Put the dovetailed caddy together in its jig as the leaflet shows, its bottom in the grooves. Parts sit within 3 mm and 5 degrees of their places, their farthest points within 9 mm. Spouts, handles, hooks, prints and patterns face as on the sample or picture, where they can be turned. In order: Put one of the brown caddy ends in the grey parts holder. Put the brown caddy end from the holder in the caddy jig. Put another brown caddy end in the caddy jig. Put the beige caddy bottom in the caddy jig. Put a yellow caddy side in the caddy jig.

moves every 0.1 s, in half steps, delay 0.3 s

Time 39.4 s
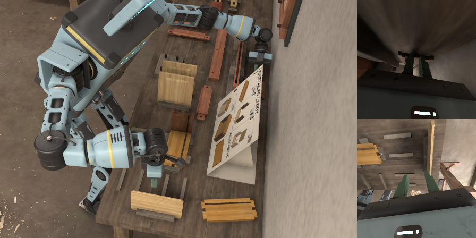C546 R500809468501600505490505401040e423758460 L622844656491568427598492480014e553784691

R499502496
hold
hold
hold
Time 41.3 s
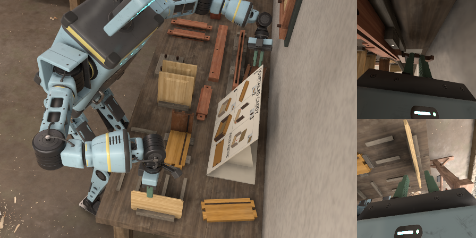C546 R499811463500600500484500401040e423758460 L613813650490569429590476464014e545770708

L444416457495524476500
L439420452495526476500
L436426448495528476500
L436432444495528475500
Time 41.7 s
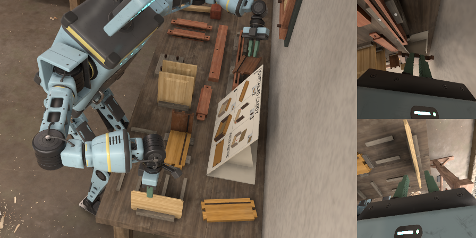C546 R499811463500600500484500401040e423758460 L603796643490569429579462452014e539763715

L433438440495526475500
L431442439495526475500
L431448437495528475500
L431452435495528475500
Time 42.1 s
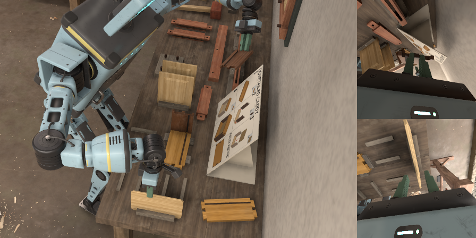C546 R500811464500600500484500401040e423758460 L587780629489569429556445438014e537760717

L430460433497528476500e520498485
L430464431496528474500e525500478
L432468431495526475500
L432474431495526476500
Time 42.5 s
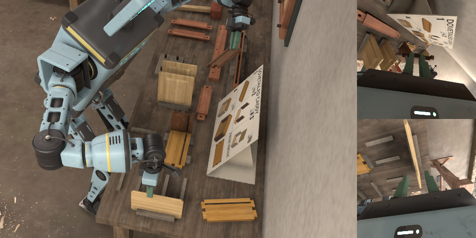C546 R500811464500600500484500401040e423758460 L574772617488570430534436431014e540760715

L432480431495528476500
L434486428495528475500
L436488428495528475500
L438492428495528475500
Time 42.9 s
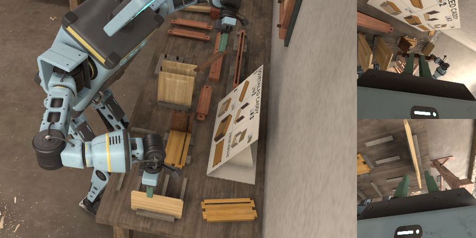C546 R499811464500600500484500401040e423758460 L558766600487570430503430429014e548761707

L440498429495528475500
L440502429495528476500
L442504431495526476500e535496418
L446508431495526475500e531496415
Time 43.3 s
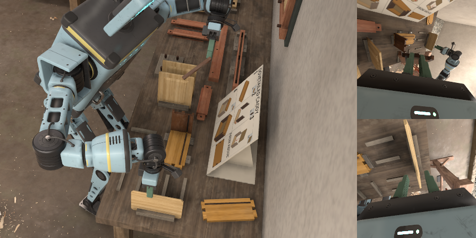C546 R499811463500600500484500401040e423758460 L547765586487570430479429433014e558763692

L450512432495528475500e525496416
L452516432495528475500
L455520434495528475500
L457524435495528476500
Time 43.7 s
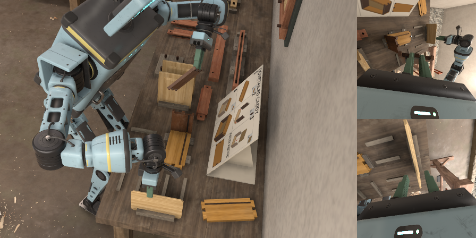C546 R500811463500600500484500401040e423758460 L534767569486571431450435443014e565762674

L461526437495528476500
L465528438495526475500
L470532440495526475500
L472534439495528475500
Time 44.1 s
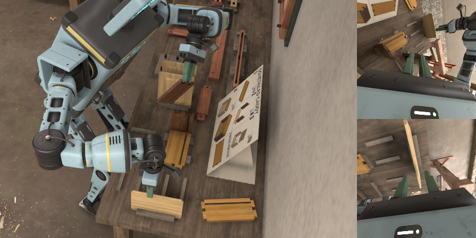C546 R499811463500600500484500401040e423758460 L526772557485571432430443456014e567764656

L476538443495528476500
L481540446495528476500
L485544446493528475500e492510457
L489546447493526475500
